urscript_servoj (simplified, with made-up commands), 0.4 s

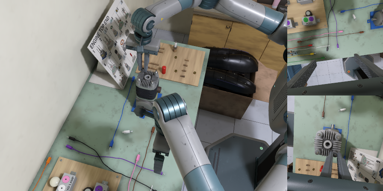R joints 105 10 -94 69 -76 93 -31, 688 -4 1040, 0 0 -100, 100 1 0, 14. L joints 116 63 -92 111 -71 105 -129, 505 376 1100, 0 0 -100, 1 -100 0, 128. Torso joints 650. Base. Camera 466 737 1924, 16 -55 -82, -96 -29 0
right: servoj([1.8301, 0.1693, -1.6459, 1.2099, -1.3251, 1.6274, -0.5391])
right: rq_move(226)
left: servoj([2.0210, 1.0952, -1.5975, 1.9458, -1.2384, 1.8352, -2.2428])
left: rq_move(1)
set_torso([0.650])
set_base([0.000, 0.000, 0.0000])

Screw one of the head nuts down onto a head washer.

right: servoj([1.8403, 0.1666, -1.6409, 1.1999, -1.3180, 1.6401, -0.5446])
right: rq_move(216)
set_base([0.000, 0.000, 0.0002])
